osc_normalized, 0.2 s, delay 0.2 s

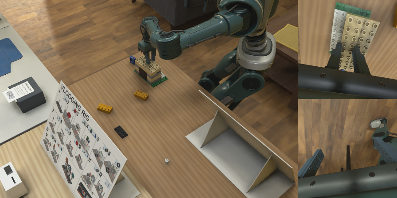R 308 -357 83, 0 -1 -100, -99 16 0, 110. L 413 206 102, -1 0 -100, 55 83 0, 25. Base. Camera 51 1377 1144, 21 -65 -73, -95 -30 0

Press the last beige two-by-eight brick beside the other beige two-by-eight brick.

[0.000, 0.000, 0.000, 0.000, 0.000, 0.000, -1.00, -0.001, 0.000, -0.003, 0.000, 0.000, 0.000, 0.28, 0.000, 0.000, 0.000]
